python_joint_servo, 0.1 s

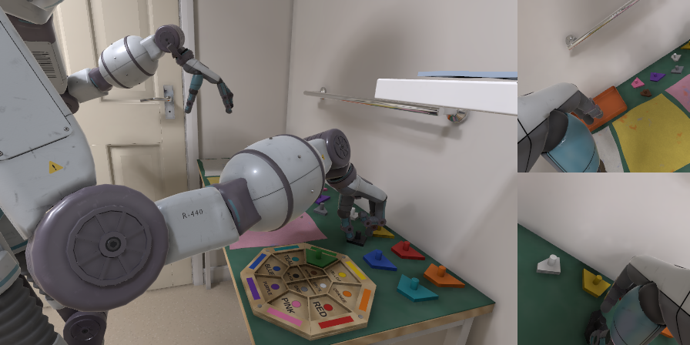R joints 32 17 -34 88 2 -65 39, 735 -96 771, 7 0 -100, 100 -5 7, 17, tips 22 32 153, 23 84 155, 9 54 93. L joints -10 45 23 137 44 -83 19, 435 416 1015, 0 0 -100, -100 0 0, 119, tips 21 14 152, 30 -130 154, 6 -130 154. Torso joints 558. Base. Camera 302 -633 1128, 28 91 -31, 96 -29 3
right.servo_j([0.564, 0.299, -0.601, 1.532, 0.034, -1.127, 0.687])
right.gripper.move(0.017)
right.move_thumb(0.022, 0.032, 0.153)
right.move_index(0.023, 0.084, 0.155)
right.move_middle(0.009, 0.054, 0.093)
left.servo_j([-0.166, 0.779, 0.400, 2.397, 0.763, -1.452, 0.337])
left.gripper.move(0.119)
left.move_thumb(0.021, 0.014, 0.152)
left.move_index(0.030, -0.130, 0.154)
left.move_middle(0.006, -0.130, 0.154)
torso.move(0.558)
base.move(0.000, 0.000, 0.000)

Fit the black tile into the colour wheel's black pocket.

right.servo_j([0.564, 0.299, -0.602, 1.531, 0.033, -1.125, 0.688])
right.gripper.move(0.014)
right.move_thumb(0.021, 0.035, 0.153)
right.move_index(0.023, 0.081, 0.155)
